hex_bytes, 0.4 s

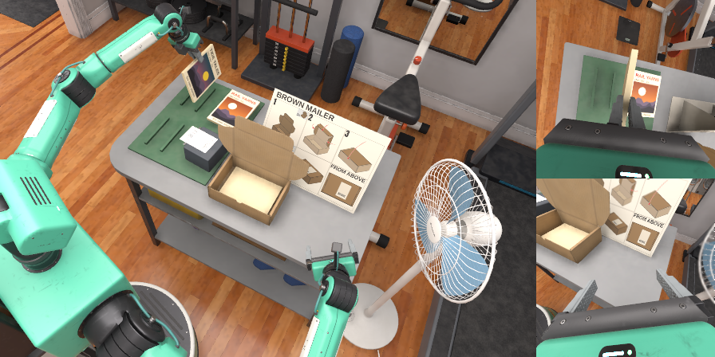R 255 1037 459, 7 55 83, 96 -26 9, 110. L -188 965 1163, 37 91 20, 85 -24 -46, 10. Base. Camera 1192, 6 83 55, 100 -7 0

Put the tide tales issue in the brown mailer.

8037FD7FC8008008000004649075F37AA7F2AE5FF0800800800
